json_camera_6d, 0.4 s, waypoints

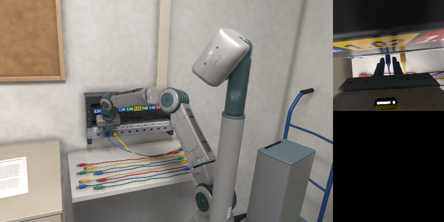R -309 119 1352, -20 74 64, 93 -6 36, 22. Base. Camera 660, 5 -95 -30
{"arm": {"position": [-0.309, 0.119, 1.352], "rotation": [-0.307, -0.673, 0.673, 0.930, -0.062, 0.363], "gripper": 0.022}, "base": [0.000, 0.000, 0.000]}

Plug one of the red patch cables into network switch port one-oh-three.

{"arm": {"position": [-0.318, 0.102, 1.319], "rotation": [-0.444, -0.660, 0.607, 0.855, -0.110, 0.506], "gripper": 0.022}, "base": [0.000, 0.000, 0.000]}
